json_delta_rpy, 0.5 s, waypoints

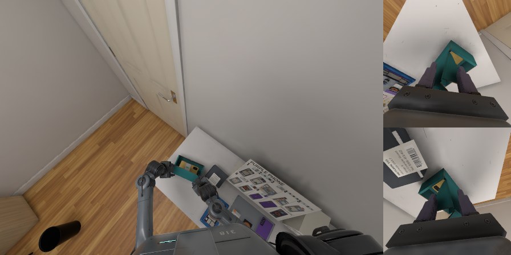R 185 -41 968, 24 17 -96, -57 82 0, 50. L 274 115 968, -2 -29 -96, 100 -9 0, 50. Base. Head -7 69. Camera 215 -7 1863, 36 -4 -93, -12 -99 0

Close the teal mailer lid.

{"right": {"position": {"x": 25.0, "y": -14.5, "z": -19.6}, "rotation": {"roll": 0.0, "pitch": 0.0, "yaw": 0.2}}, "left": {"position": {"x": 25.1, "y": -13.4, "z": -20.0}, "rotation": {"roll": 0.0, "pitch": 0.2, "yaw": 0.2}}}
